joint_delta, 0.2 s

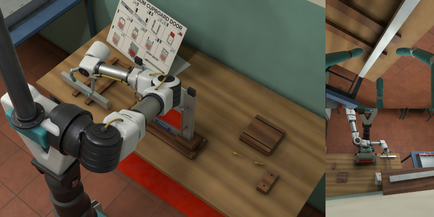R joints 70 0 -102 91 63 -54 -78, 461 305 109, 4 43 -90, -100 9 0, 78, tips 0 -45 199, 39 23 200, -39 23 199. Torso joints 420. Base. Camera -401 -690 1569, 51 34 -79, 55 -83 0

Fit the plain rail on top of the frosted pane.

R487483491468495510491501t500500500i500500500m500500500 B500500500
